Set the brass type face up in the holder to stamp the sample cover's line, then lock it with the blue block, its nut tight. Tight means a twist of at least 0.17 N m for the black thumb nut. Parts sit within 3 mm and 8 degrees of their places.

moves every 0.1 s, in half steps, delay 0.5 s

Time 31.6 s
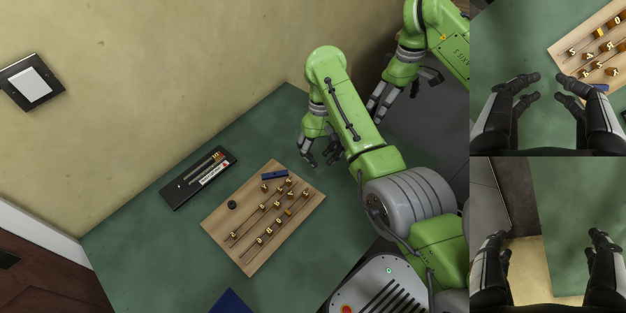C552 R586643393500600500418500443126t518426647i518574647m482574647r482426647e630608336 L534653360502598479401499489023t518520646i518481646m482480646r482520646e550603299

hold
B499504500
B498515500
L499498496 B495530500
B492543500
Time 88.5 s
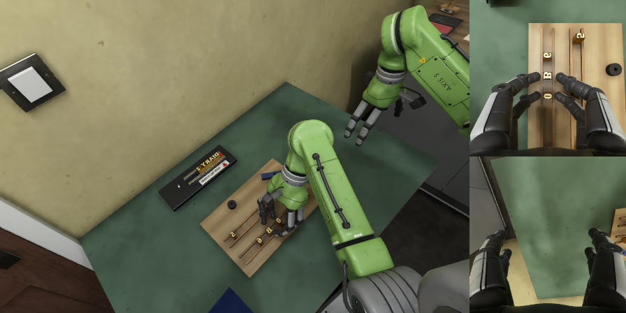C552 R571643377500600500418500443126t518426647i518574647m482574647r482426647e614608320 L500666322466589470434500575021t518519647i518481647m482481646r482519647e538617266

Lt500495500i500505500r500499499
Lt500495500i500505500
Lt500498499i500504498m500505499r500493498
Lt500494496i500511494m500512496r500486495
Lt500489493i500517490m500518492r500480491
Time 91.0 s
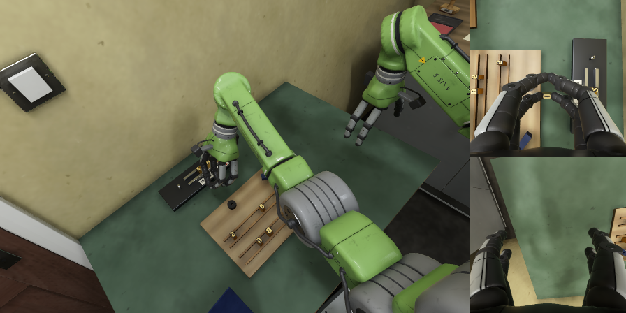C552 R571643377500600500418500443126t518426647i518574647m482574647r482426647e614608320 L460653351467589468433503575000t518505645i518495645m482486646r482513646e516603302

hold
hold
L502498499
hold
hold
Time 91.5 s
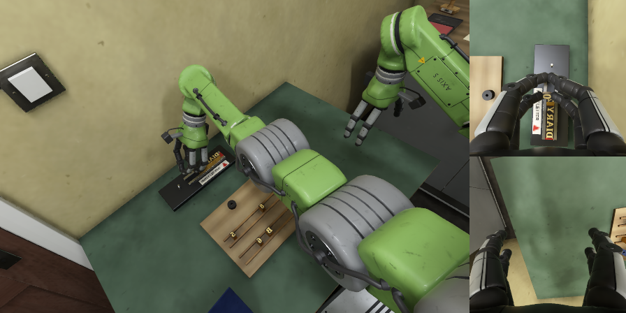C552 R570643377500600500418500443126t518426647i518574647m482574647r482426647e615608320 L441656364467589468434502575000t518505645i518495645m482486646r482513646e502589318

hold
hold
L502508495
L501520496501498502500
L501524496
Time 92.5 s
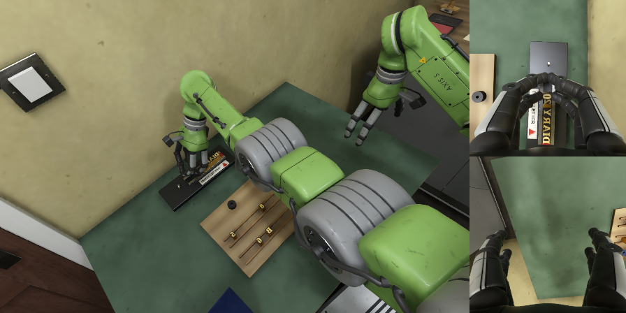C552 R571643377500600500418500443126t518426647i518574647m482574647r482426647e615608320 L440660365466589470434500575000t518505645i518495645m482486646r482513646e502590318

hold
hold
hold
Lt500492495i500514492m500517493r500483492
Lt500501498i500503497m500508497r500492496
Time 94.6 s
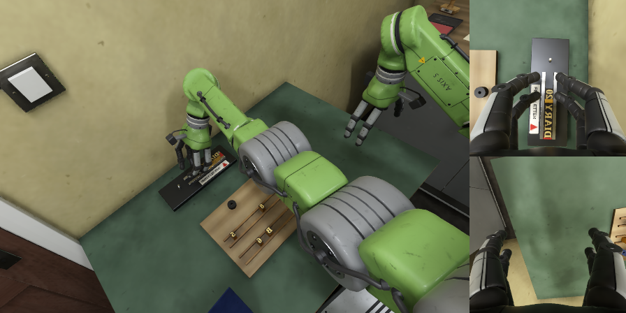C552 R571643377500600500418500443126t518426647i518574647m482574647r482426647e615608320 L443659366466589470434500575023t518520647i518480647m482480647r482520647e503592318

L631502452499498496500
L630502453499498496500
L630502454499498496500
L630506454
L622510455499498496500
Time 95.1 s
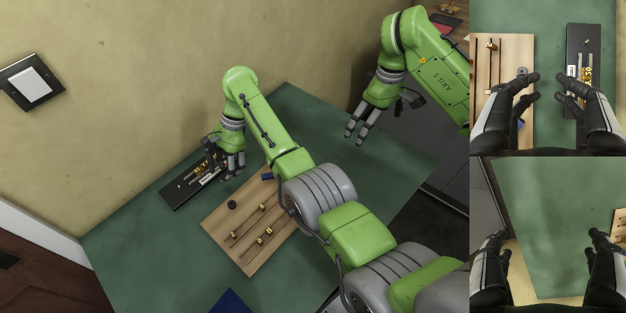C552 R571643377500600500418500443126t518426647i518574647m482574647r482426647e614608320 L467654357467590472433499575023t518520647i518480647m482480647r482520647e519605304

L607514461
L583516470
L553516481
L528514490499498496500
L511510496
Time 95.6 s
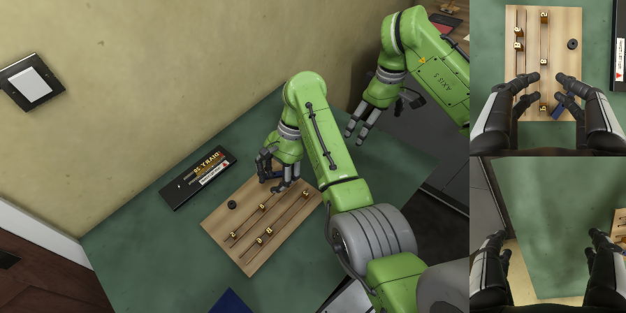C552 R571643377500600500418500443126t518426647i518574647m482574647r482426647e614608320 L504655345468591473433498574023t518520647i518480647m482480647r482520647e535609288

hold
L501502497
hold
hold
hold
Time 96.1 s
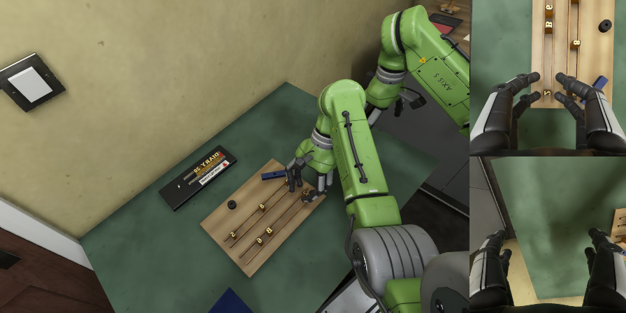C552 R571643377500600500418500443126t518426647i518574647m482574647r482426647e614608320 L520658340470591473432499574023t518520647i518480647m482480647r482520647e541610280

L499512498
L497526499499500503500e500512500
L497528499e500510500
L499522498e499508498
L501514497e499506498
L501508497e499502498
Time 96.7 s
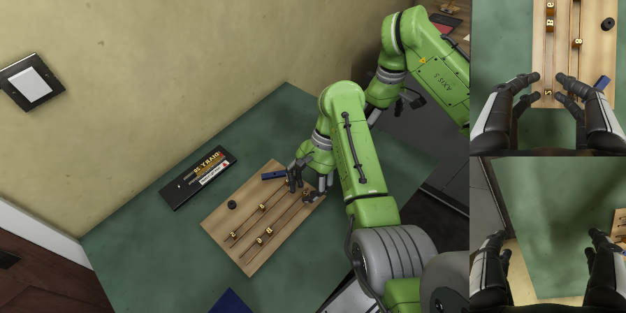C552 R571643377500600500418500443126t518426647i518574647m482574647r482426647e614608320 L520659339470591472432500573023t518520647i518480647m482480647r482520647e541610280

hold
hold
hold
Lt500494500i500505500m500505500r500494500
hold
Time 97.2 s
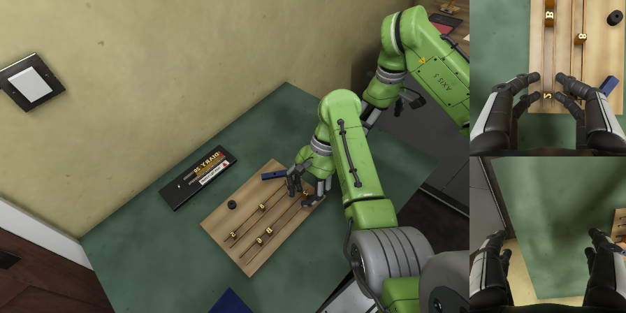C552 R571644377500600500418500443126t518426647i518574647m482574647r482426647e614608320 L520665340469591472432500573023t518520647i518480647m482480647r482520647e541613280

Lt500494500i500505500m500505500r500494500
Lt500494500i500506500m500505500r500494500
Lt500494500i500506500m500501500r500499499
Lt500494500i500506500
Lt500494500i500506500
Li500506499m500500499
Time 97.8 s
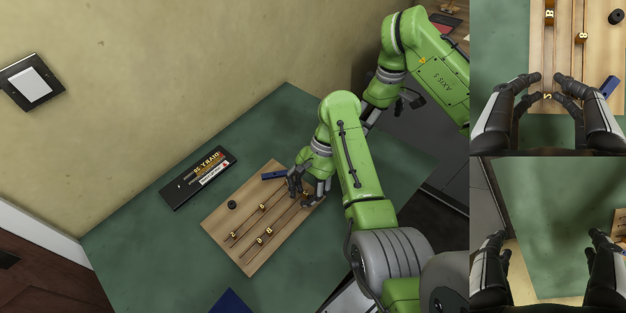C552 R571643377500600500418500443126t518426647i518574647m482574647r482426647e614608320 L520666340470591472432500573016t518515647i518483647m482484647r482516647e541613280

Lt500498498i500503498m500505498r500496498
Lt500494496i500509495m500511496r500489496
Lt500489494i500515492m500518493r500483493
Lt500487493i500518490m500521491r500479491
L501492497i500518491
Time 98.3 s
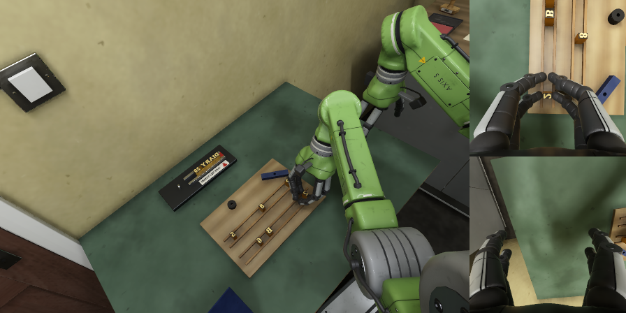C552 R571643377500600500418500443126t518426647i518574647m482574647r482426647e614608320 L520666340470591472432500573000t518506647i518491647m482484647r482515647e541613280

L501482497
L497468499
L490450502
L470444507
L445452514e483462519
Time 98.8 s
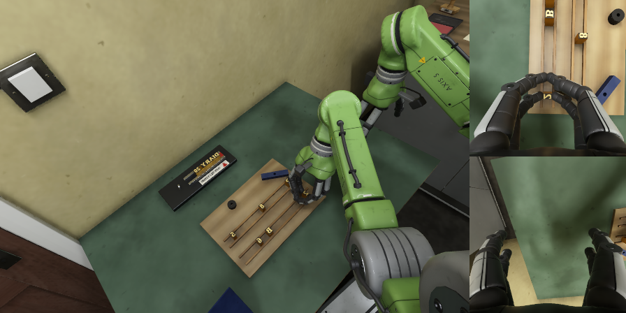C552 R571643377500600500418500443126t518426647i518574647m482574647r482426647e614608320 L520666340469591472432500573000t518504646i518493646m482486646r482514646e541613280

L415470525e473476531
L388486532500502500500e463490543
L373496536
L365496539
L363496539503502501500
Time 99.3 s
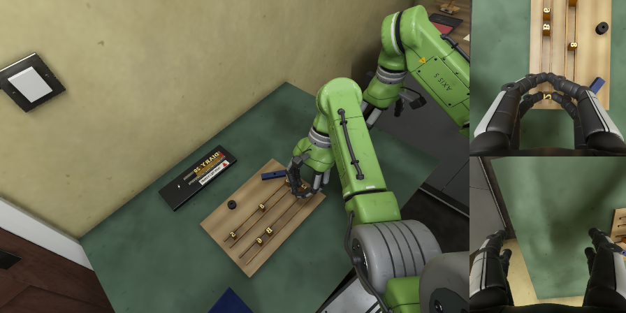C552 R571643377500600500418500443126t518426647i518574647m482574647r482426647e614608320 L518658340469591472432500574000t518504646i518493646m482486646r482514646e540606281

L365498539
L365498539503504503500
L363500539
L371504537
L386510533
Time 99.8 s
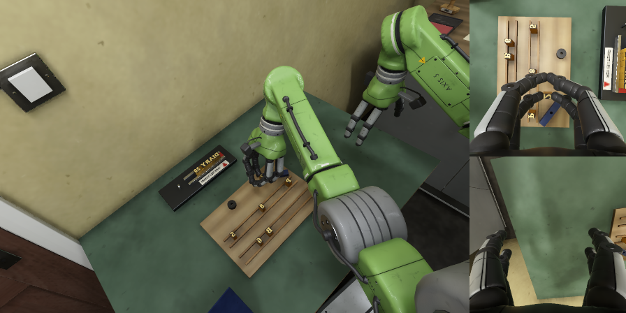C552 R571644377500600500418500443126t518426647i518574647m482574647r482426647e614608320 L492653348470591471433501574000t518504646i518493646m482486646r482514646e529602293

L412512526
L442512517
L471510508
L490506502
L500504500503502501500
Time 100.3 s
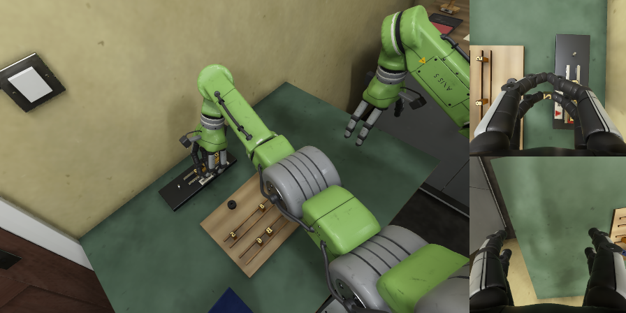C552 R571643377500600500418500443126t518426647i518574647m482574647r482426647e614608320 L453653359470591471433502575000t518504646i518493646m482486646r482514646e510596309

hold
hold
hold
hold
hold
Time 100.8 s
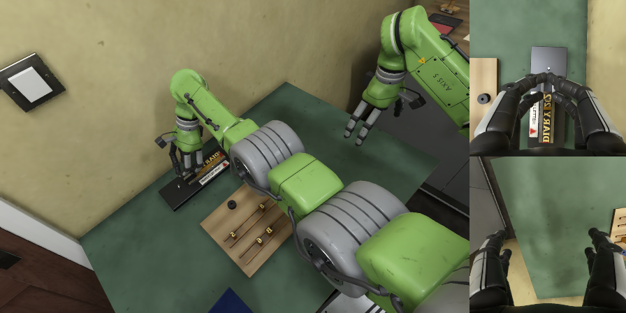C552 R570643377500600500418500443126t518426647i518574647m482574647r482426647e615608320 L439656363469591472434501575000t518504646i518493646m482486646r482514646e500589316

L503496497
hold
hold
L503498497
hold
L503500497
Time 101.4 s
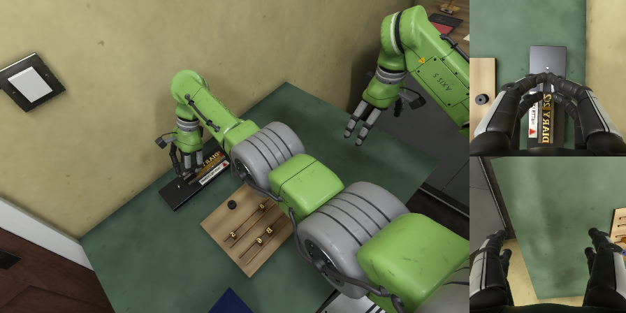C552 R571643377500600500418500443126t518426647i518574647m482574647r482426647e614608320 L438657363469591473434500575000t518504646i518493646m482486646r482514646e500589316

L502508495
L502520495502498499500
L502526495
L501524497
L502518499500500500500
L502512499
L506504500
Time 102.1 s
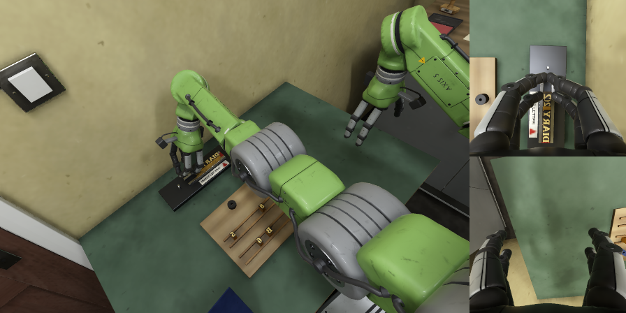C552 R571643377500600500418500443126t518426647i518574647m482574647r482426647e614608320 L439657363469591473434500575000t518504646i518493646m482486646r482514646e500590316

L509500501
L507498502
hold
hold
Lt500489494
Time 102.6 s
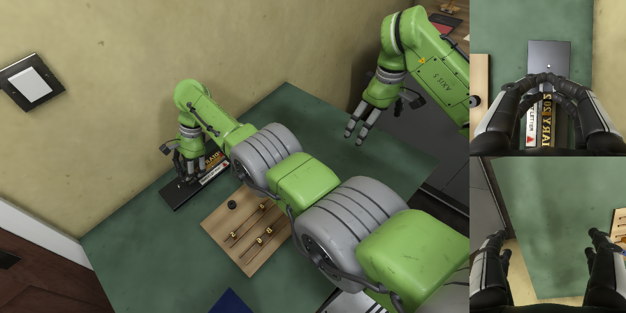C552 R571643377500600500418500443126t518426647i518574647m482574647r482426647e614608320 L439663363470591473433500575000t518504646i518493646m482486646r482514646e500591316

Lt500495496i500511494m500514494r500486494
Lt500507500i500497499m500503498r500497498
Lt500514501i500488501m500495500r500505500
Lt500513502i500487502m500494501r500506501
Lt500509501m500494501r500506501
Lr500503500
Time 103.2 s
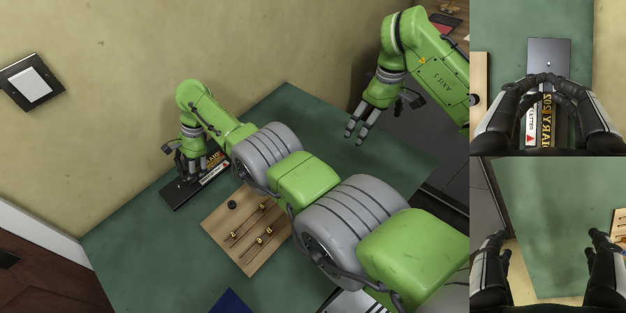C552 R571643377500600500418500443126t518426647i518574647m482574647r482426647e614608320 L439664364470591473433500575000t518504646i518493646m482486646r482514646e500590317

Li500498500m500498500r500501500
L503496497m500501500
L503486497m500501500
L504474494
L512456487
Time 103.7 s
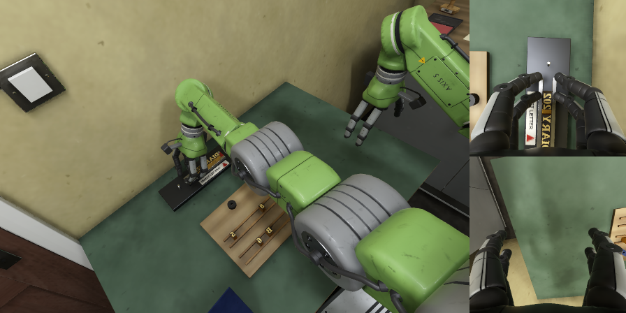C552 R571643377500600500418500443126t518426647i518574647m482574647r482426647e614608320 L440664364470591473433500575020t518519647i518482646m482481647r482519647e500590317

L525448474
L544456452498500501500
L564474432496498501500
L582488415
L595494404494498502500
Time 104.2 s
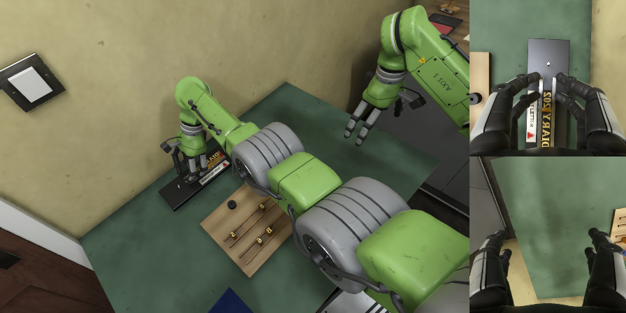C552 R571643377500600500418500443126t518426647i518574647m482574647r482426647e614608320 L440661364469591473434500575023t518520647i518480647m482480647r482520647e500591316

L600500395
L602502395494498502500
L597502398
L590502408494496500500e556514414
L568502430e539510437
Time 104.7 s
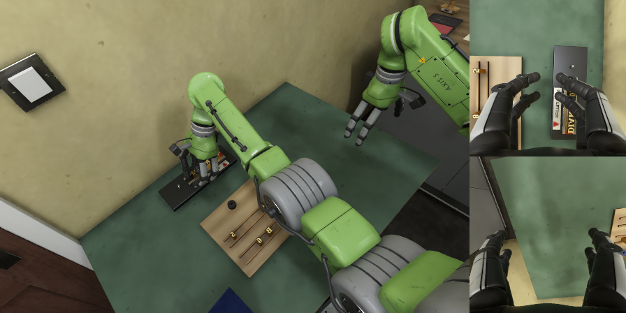C552 R571643377500600500418500443126t518426647i518574647m482574647r482426647e614608320 L450652353468591473433499575024t518520647i518480647m482480647r482520647e512601301

L545502454
L523502475496498499500
hold
hold
hold
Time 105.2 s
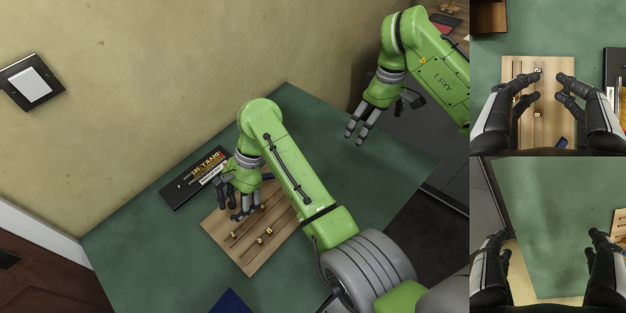C552 R571643377500600500418500443126t518426647i518574647m482574647r482426647e614608320 L478652325466590472433498574024t518520647i518480647m482480647r482520647e531609274

hold
hold
hold
hold
hold
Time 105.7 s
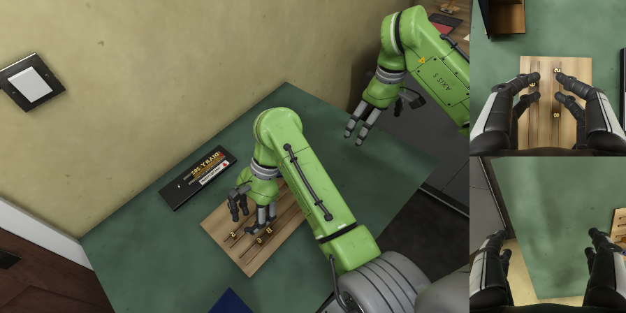C552 R570643377500600500418500443126t518426647i518574647m482574647r482426647e614608320 L484652319466589470432499573024t518520647i518480647m482480647r482520647e535610268

B498501500
L501500497 B489503500
B478507500
B473509500
B479508500
hold
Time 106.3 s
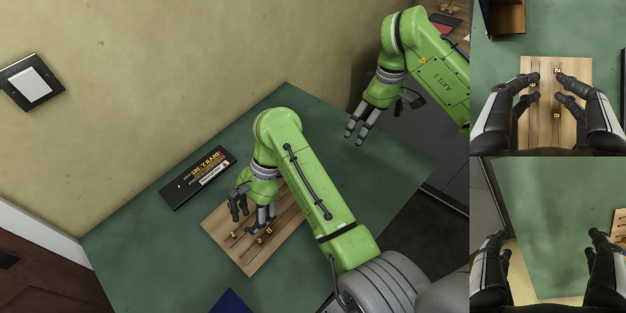C552 R571643377500600500418500443126t518426647i518574647m482574647r482426647e614608320 L484652319467589469432500573024t518520647i518480647m482480647r482520647e535609268

hold
hold
hold
hold
hold
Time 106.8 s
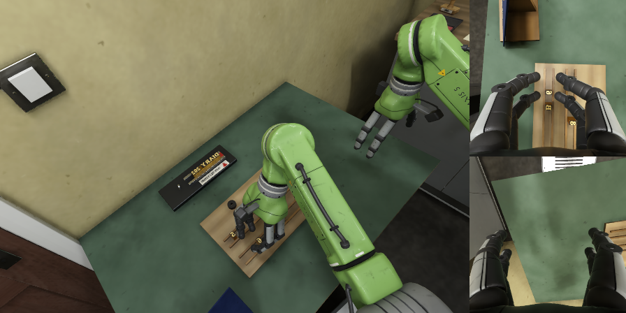C552 R574642365500600501418500443126t518426647i518574647m482574647r482426647e617608310 L487652307466589470432499573024t518520647i518480647m482480647r482520647e538609258

hold
hold
L499502503
hold
hold
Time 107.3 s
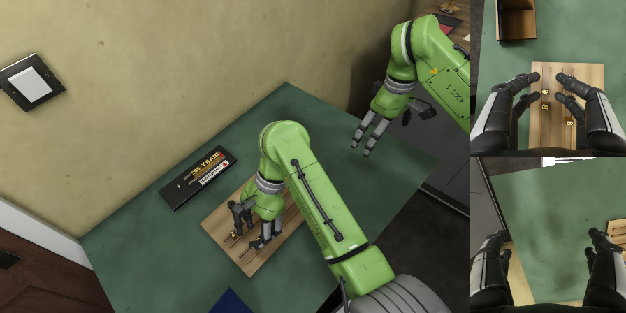C552 R573644369500600499418500443126t518426647i518574647m482574647r482426647e617608310 L486653310467589469432500573024t518520647i518480647m482480647r482520647e537609259

L501506497
L502514495500500500500
L501524497
L499528503
L498524505
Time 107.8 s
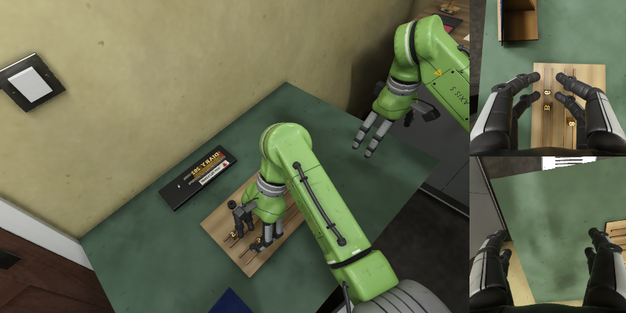C552 R573644368500600500418500443126t518426647i518574647m482574647r482426647e617608310 L486653309467589469432500573024t518520647i518480647m482480647r482520647e538610258

L499514503
L500508500
hold
hold
hold
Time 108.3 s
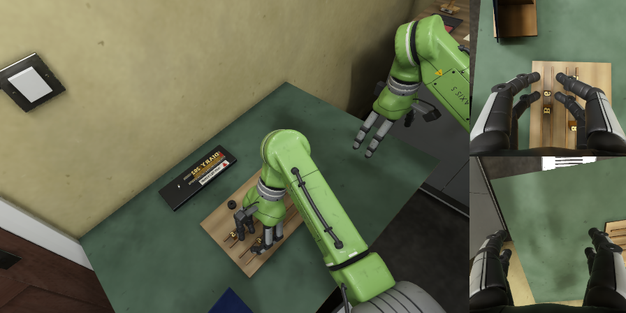C552 R573643367500600500418500443126t518426647i518574647m482574647r482426647e617608310 L486658309467589469432500573024t518520647i518480647m482480647r482520647e537612259

L505510496
L506522493
L504524494
L501520497
L502514499
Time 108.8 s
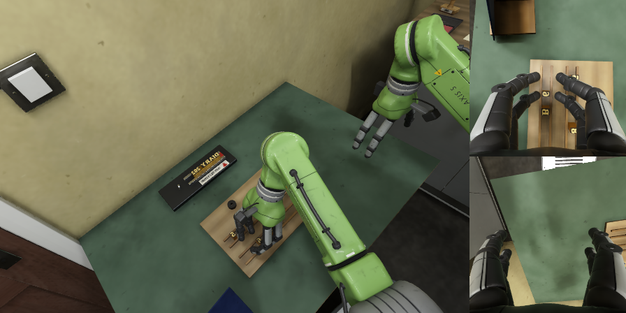C552 R573643367500600500418500443126t518426647i518574647m482574647r482426647e617608310 L486660310467589469432500573024t518520647i518480647m482480647r482520647e537614259

L502508499
hold
hold
hold
Lt500495500i500505500m500506500r500495500
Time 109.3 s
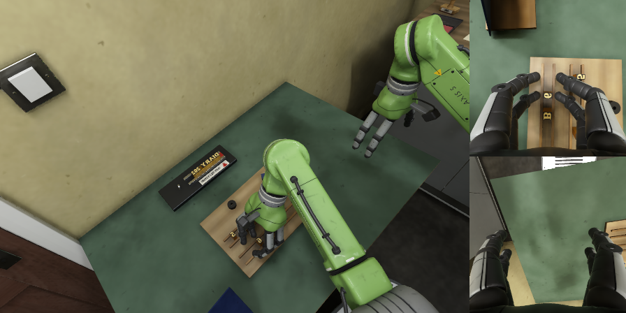C552 R573643367500600500418500443126t518426647i518574647m482574647r482426647e617608310 L487665309467589469432500573024t518520647i518480647m482480647r482520647e538616258

hold
Lt500495500i500505500m500506500r500495500
Lt500495500i500505500m500506500r500495500
Lt500495500i500505500m500501500r500499500
Lt500495500i500505500
Lt500495500i500505500
Lt500495500i500505500m500501499
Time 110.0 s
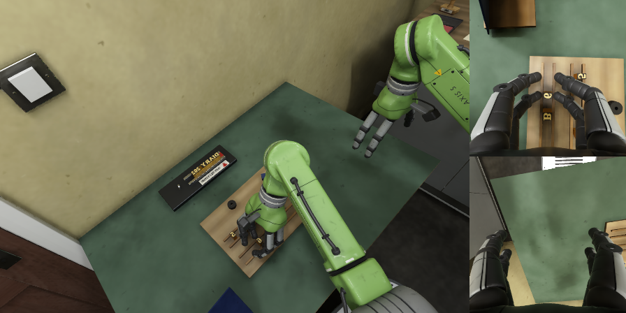C552 R573643367500600500418500443126t518426647i518574647m482574647r482426647e617608310 L487665309467589469432500573017t518516647i518483647m482484647r482517647e538617258

Lt500495500i500505500
Lt500499499i500503498m500506498r500495498
Lt500495497i500509496m500512496r500488496
Lt500490494i500515491m500519492r500482492
Lt500488493i500518490m500521490r500479490
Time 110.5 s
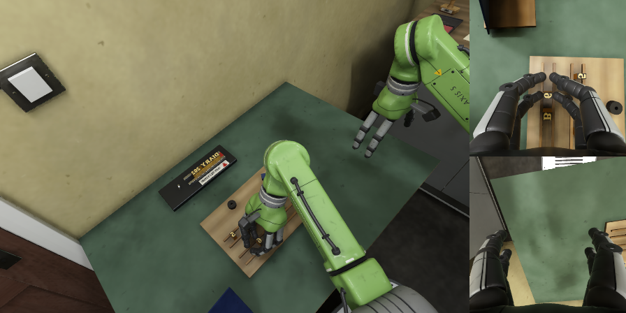C552 R573643367500600500418500443126t518426647i518574647m482574647r482426647e617608310 L487665309467589469432500573002t518509647i518490647m482485647r482516647e538617258

Lr500479491
L501494497t500489494
L501484497
L498470501
L495452504
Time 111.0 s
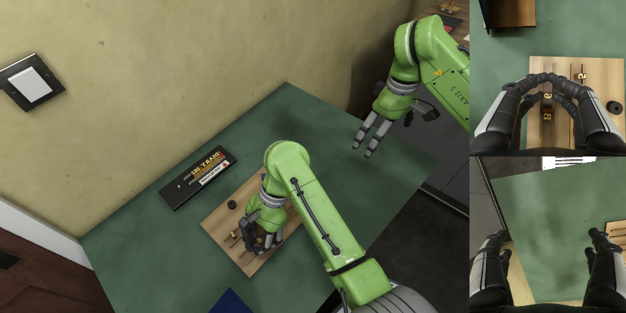C552 R573643367500600500418500443126t518426647i518574647m482574647r482426647e617608310 L487665309467589469432500573000t518506646i518494646m482487647r482515647e538617258

L484446514
L468452529
L446466550
L427482569500502500500
L413494583
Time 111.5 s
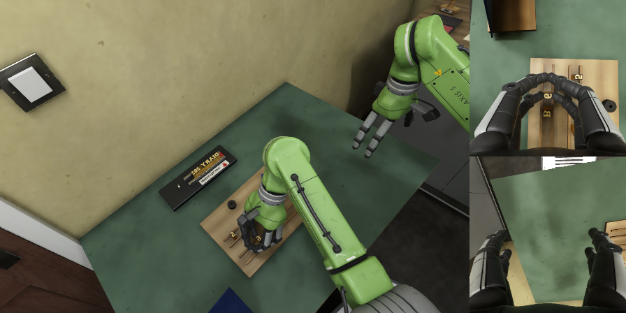C552 R573643367500600500418500443126t518426647i518574647m482574647r482426647e617608310 L487661309467589469432500573000t518505645i518495645m482487646r482514646e538615258

L406498588
L404496588503504501500
L404496588
L413496583
L424496572505504502500
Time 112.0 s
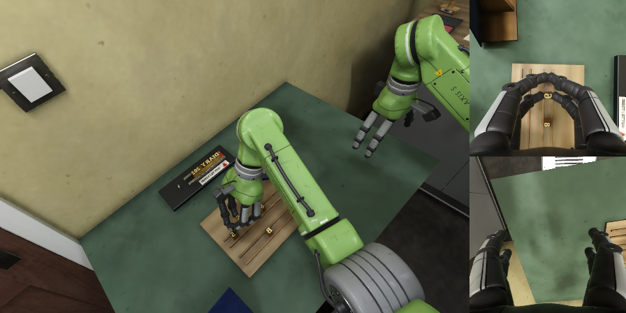C552 R573643367500600500418500443126t518426647i518574647m482574647r482426647e617608310 L473652322467589469432501574000t518505645i518495645m482487646r482514646e530609271

L445498554
L466498534
L483498517
hold
L502498499503502501500
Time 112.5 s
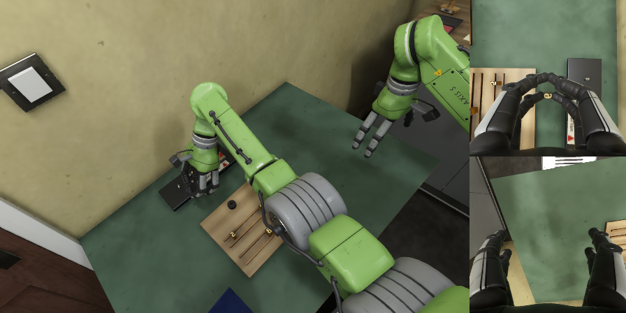C552 R573643367500600500418500443126t518426647i518574647m482574647r482426647e617608310 L449652344467589468433502574000t518505645i518495645m482487646r482514646e512599296

hold
hold
hold
B503499500
L501498497 B512497500
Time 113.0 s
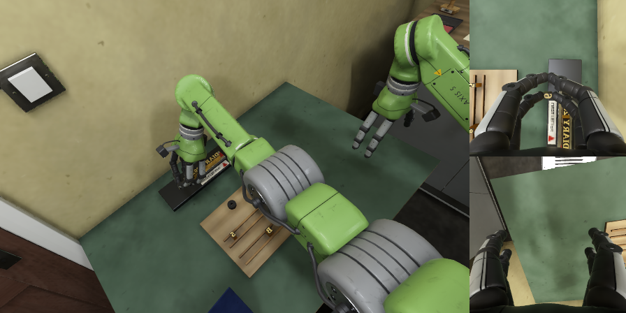C552 R573643367500600500418500443126t518426647i518574647m482574647r482426647e617608310 L442652351466589470434500575000t518505645i518495645m482487646r482514646e505591305

B523494500
B530493500
B527493500
B516496500
hold
hold
